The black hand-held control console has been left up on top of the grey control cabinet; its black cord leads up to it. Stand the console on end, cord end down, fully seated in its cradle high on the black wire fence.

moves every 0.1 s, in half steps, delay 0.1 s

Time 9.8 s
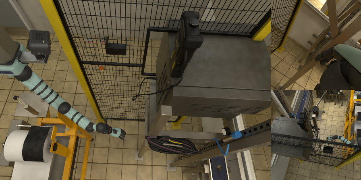C564 R479894341500600500600500496096t515488623i526605624m505606625r484606622l460602603e379835373

hold
R501488496501502499500
R504468490504502496500
R509442483506504492500
R513422476509506489500
R514410475510506487500
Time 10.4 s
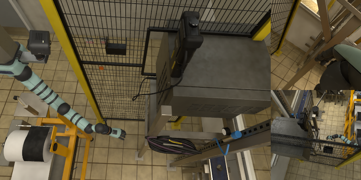C564 R480885338505600503600496493096t515488623i526605624m505606625r484606622l460602603e379834371

R514402472510508487500
R513398473511508486500
R511396472511506486500
R509396472511506486500
R507396473511508486500
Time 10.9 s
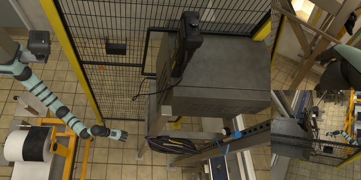C564 R484857331518598512598484485096t515488623i526605624m505606625r484606622l460602603e382826361

R504396473513508485500
R502394473513508485500
R496396473513508485500
R495398475513508485500
R492396474513508482500
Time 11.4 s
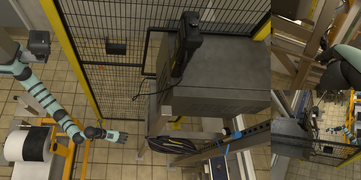C564 R485827324534592521593472475096t515488623i526605624m505606625r484606622l460602603e383815351

R490396476514508480500
R485398476514508480500
R482398476514508480500
R476400476513508479500
R472398477514508477500
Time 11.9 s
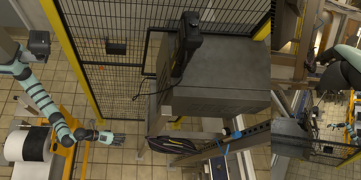C564 R482798317552580529583459463096t515488623i526605624m505606625r484606622l460602603e381806342

R469402480514508477500
R468400479514508477500
R465402481514508480500
R462402481514508480500
R462404484514506480500
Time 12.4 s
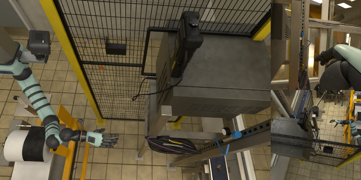C564 R473769312569564533571450450096t515488623i526605624m505606625r484606622l460602603e376800335

R460404486513506482500
R458402486513506482500
R456404487514504483500
R456404487514504486500
R458404488514506486500
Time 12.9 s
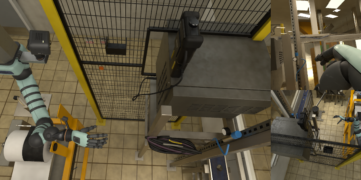C564 R462742308580547537559446440096t515488623i526605624m505606625r484606622l460602603e370791328

R456404490514506486500
R455406491513506487500
R453404493513506487500
R453406493513506487500
R451406493513506487500
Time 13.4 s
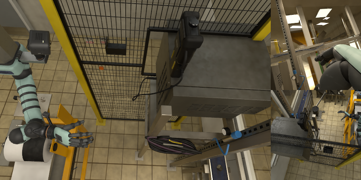C564 R450714305587531537548448429096t515488623i526605624m505606625r484606622l460602603e364778322

R451406493514504486500
R451406495514504486500
R451408495514506486500
R451410495513508487500
R453416495513506487500
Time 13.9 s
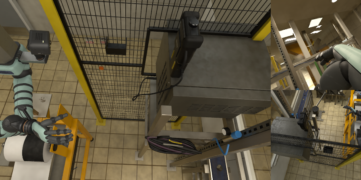C564 R436688303592515535538453420096t515488623i526605624m505606625r484606622l460602603e355762318

R462428498510504490500
R472446500509504492500
R483468500
R493488499501502499500
hold
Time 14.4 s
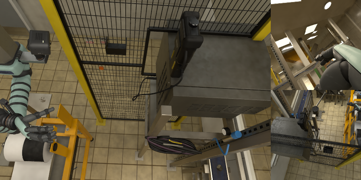C564 R428672302594506533532457416096t515488623i526605624m505606625r484606622l460602603e349751317

hold
hold
B500498503
B501492510
B503484520
B505475531
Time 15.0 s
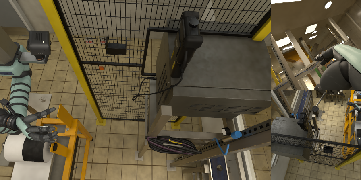C564 R431672302594506534533457416096t515488623i526605624m505606625r484606622l460602603e350751316

B507468540
B509461549
B510455556
B511450563
B513446568
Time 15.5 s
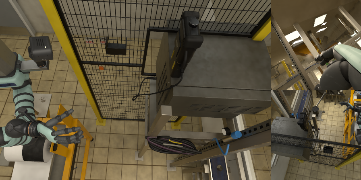C564 R453672302586506551548457424096t515488623i526605624m505606625r484606622l460602603e369751303

B514442573
B515440576
B515439577
B515439578
B515440577
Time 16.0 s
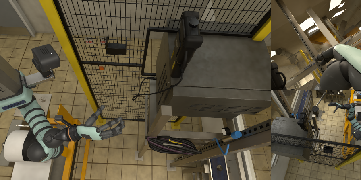C564 R487672310568506573568457441096t515488623i526605624m505606625r484606622l460602603e406751287

B515441575
B514444571
B512448566
B510453559
B509458552
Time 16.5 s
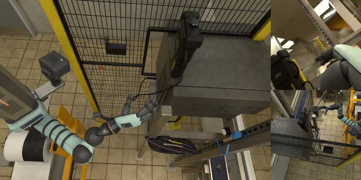C564 R516672326545506589581457461096t515488623i526605624m505606625r484606622l460602603e445751282

B508465545
B506472536
B504479526
B502487516
hold
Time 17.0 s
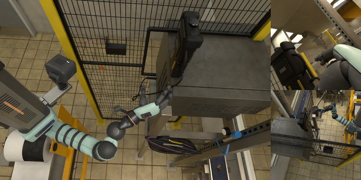C564 R529672338532506594586457473096t515488623i526605624m505606625r484606622l460602603e468751284

hold
hold
hold
hold
R510494501507498501500
R521486504514494503500
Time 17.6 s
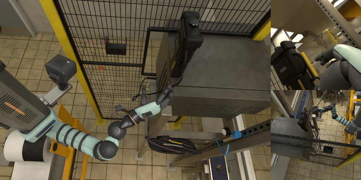C564 R529672338532506595586457474096t515488623i526605624m505606625r484606622l460602603e469751285

R528482506517492503500
R532480507520492503500
R537476509525492503500
R542472509530490504500
R548470509531488506500
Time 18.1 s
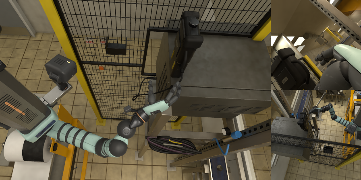C564 R537666340525490596589464473096t515488623i526605624m505606625r484606622l460602603e471751290

R549468510532488504500
R551468512535490504500
R549470516534490506500t500502501i500499501m500498500r500498500l500499501
R542472529535492504500t500503501m500499500l500498501
R534476543537496503500t500512503i500494502m500497501r501494500l501496502
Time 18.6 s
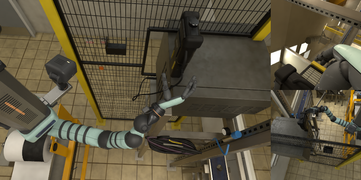C564 R550657343515462591594477475096t515488623i526605625m505606625r484606622l460602603e474749300

R525482554534500503500t500501500i500498500m500497500r500498500l500499500
R518486558530502502500t500502500i500497500m500496500r500496500l500498501
R514490559525504500500t500502499i500499499m500496499r500495500l501496502
R510494558518504499500i500500499m500496500l501495503
R505496551513502499500t500505500i500498498m500495500r500495500l501495502
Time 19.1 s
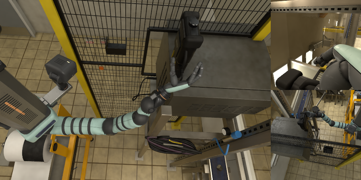C564 R557651357515437576595487471089t515495624i525596627m505601625r485599622l461598605e477755320

R504498541510502499500t500505500i500497498m500495500r500495500l500499500
R504502530t500505500i501507498m500495500r500495500l500498501
R501502521503500500500t500505500i501511499m500495500r500495500l500499500
R500500511i501509499m500495500
Rt500513500i499491501m500497500r500499500l500501500
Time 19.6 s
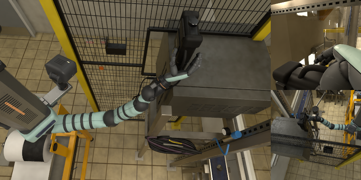C564 R558650367516432571594488468080t515502624i525601626m505593625r485591622l463591608e477756331

Rt501531498i498479502m500494500l500500501
Rt503547491i498472501m500490499r500501500
R500500500t503545490i499479500l500499500
Rt503547486i498477497m500490498r500499500l500496501
R500496500i498476497r500495500
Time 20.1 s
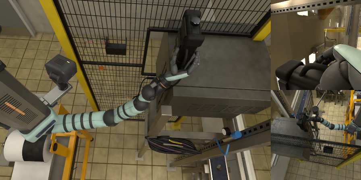C564 R558650368515432572594487469063t516510625i524590627m505585625r485591622l462594607e477756331

R500492500m500491499l500495502
R500488500t503546483i498473496m500485498r501494500
R499482499r501492500l500499500
R497474500t504546483
R497470500
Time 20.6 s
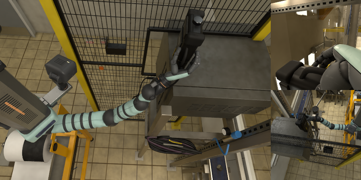C564 R558649368516432572594489469055t515514625i524586626m505583624r486583622l463590609e477754331

R497472500
R499472501504502499500
Rt507548482i498476496m500488498l499500500
R499488504506500497500r500494499l498500500
Rl498500500
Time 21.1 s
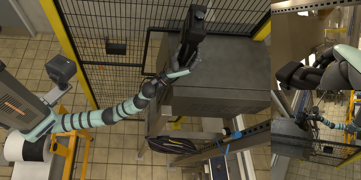C564 R558644368516432572594488468055t515514625i524585626m505582624r486580622l463588609e476749331

Rl498500500
Rr500496500l498499500
R500494500t507548482l498499500
Rl498498500
R499492499t508548482l498498501
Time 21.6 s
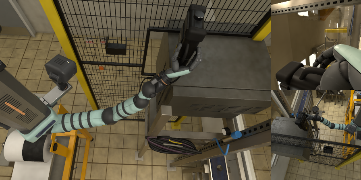C564 R558644368516432571594488468055t515514625i524586626m505582624r486579622l463589609e476749331

Rr500495499l498497501
Rl498498500
Ri498475496r500496500l497499500
Rr500496500l497500500
Rl497499500
Rl497498500
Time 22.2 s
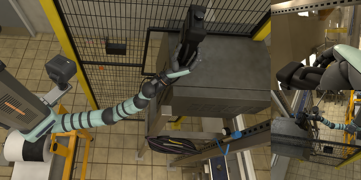C564 R558643367516431571594488468055t516514625i524586626m505582624r486579622l463589609e476749331

R499494504504498499500t508548482l497499500
R496494510506494497500l497499500
R490496515509488497500l497498500
R484496524510482496500l497498500
R480496531510478493500l496499500
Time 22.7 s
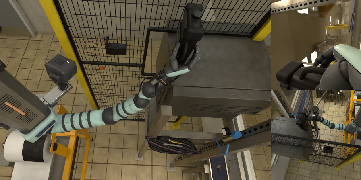C564 R556644370510429570596488474055t516514625i524586626m505582624r486579622l464587609e476750332

R474498539510472493500l496499500
R469500545509468494500l496499500
R464500546507466496500m500487498l496498500
R464502546506464497500i498474496l496499500
R464502546506464497500l496498500
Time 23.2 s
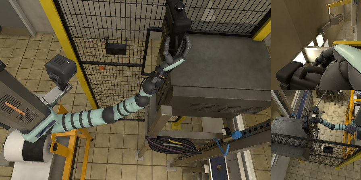C564 R546645381487426565599484502055t517514625i524586626m505582624r486579622l464586609e476751334

R462502546506466497500l496498500
R462504546503466497500l495498500
R462508546501464499500l495499500
R459508544503464500500l500494501
R456510544503464500500
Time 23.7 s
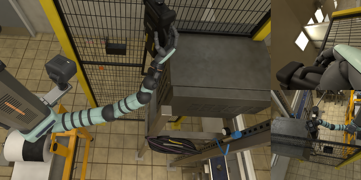C564 R534648393464426556592482535055t517514625i524586626m505582624r486579622l464585609e476750336

R456510544501464501500
R456510544501466501500
R453512544501466499500
R452514542501464499500l499500500
R447512541503464500500
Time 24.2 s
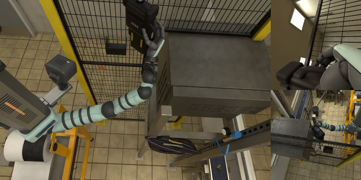C564 R521652404446427542575481564055t517514625i524586626m505582624r486578622l465580609e475749341

R445512541503466500500l499500500
R445514541503466497500l499500500
R443514539504464499500l498500500
R442512535507464499500l498499500
R445512535507466499500l498499500
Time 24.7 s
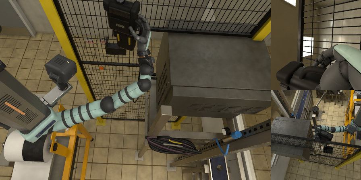C564 R504658413433428519548478585055t517514625i524586626m505582624r486578622l465581609e473749348

R449508531508470500500l498499500
R453506527510474501500l498499500
R465506521510478501500r500497499l498499500
R474502517508484503500l498499500
R484498513506488503500r500496499l498499500
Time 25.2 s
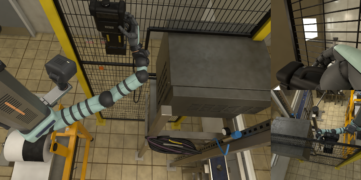C564 R491661419430429496525471592055t517514625i524586626m505582624r486578621l465580609e470750357

R491498508503492503500r500495499l498499500
Rl497499500
R503496503501500504500l497499500
Rr500495500l497499500
R504494504500500506500l497499500
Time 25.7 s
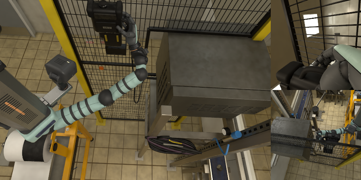C564 R489662420430429492520469593055t517514625i524586626m505582624r486578621l465580609e469750360

Rl497500500
Rr500496500l497500500
Rl497500500
R504496504500502506500r500497499l497499500
R507500510500504506500l496499500
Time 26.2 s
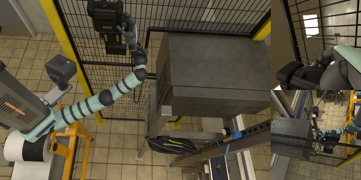C564 R489662420431428492521470593055t517514625i524586626m505582624r486578622l465580609e469752360

R511508517501506504500l496499500
R514512520500506503500r500495499l496500500
R510518518l496500500
R504524513l496499500
R501532510499498504500r500495500l496499500
